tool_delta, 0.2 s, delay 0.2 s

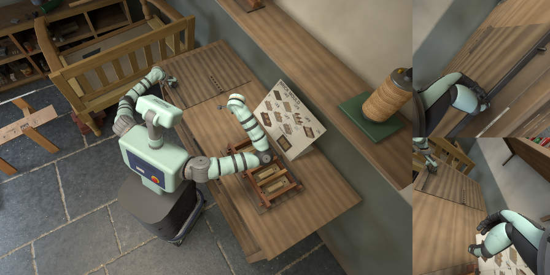R 144 1064 786, 0 100 0, 20 0 98, 32, tips 12 17 104, 18 62 105, 3 62 106. L -237 1367 1211, 0 100 0, -88 0 -48, 1, tips 13 -31 104, 17 -45 105, 4 -45 105. Base. Camera 1388, 0 87 50, 100 0 0

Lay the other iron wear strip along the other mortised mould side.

R500500500500500500501t500500500i500500500m500500500 L499500477500500500499t501491497i500505498m500502499 B500500500
